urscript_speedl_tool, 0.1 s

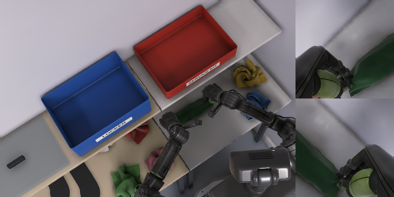R 108 1885 738, -6 100 7, -66 -9 75, 0, tips 15 38 125, 22 52 126, 2 50 126, -12 46 122, -28 49 109. L -66 1885 622, -3 100 7, 43 8 -90, 0, tips 16 -40 125, 22 -53 126, 4 -48 125, -12 -47 122, -27 -49 109. Base. Camera 1932, -9 92 37, 100 10 0

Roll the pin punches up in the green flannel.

speedl(in_tool([0.007, -0.036, 0.024, -0.15, -0.02, 0.00]), a=5) # right
rq_move(255) # right
set_thumb([0.000, 0.000, 0.000]) # right
set_index([0.000, 0.000, 0.000]) # right
set_middle([0.000, 0.000, 0.000]) # right
set_ring([0.000, 0.000, 0.000]) # right
set_little([0.000, 0.000, 0.000]) # right
speedl(in_tool([0.005, 0.038, 0.021, 0.16, -0.01, 0.00]), a=5) # left
rq_move(255) # left
set_thumb([0.000, 0.000, 0.000]) # left
set_index([0.000, 0.000, 0.000]) # left
set_middle([0.000, 0.000, 0.000]) # left
set_ring([0.000, 0.000, 0.000]) # left
set_little([0.000, 0.000, 0.000]) # left
set_base([0.000, 0.000, 0.00])
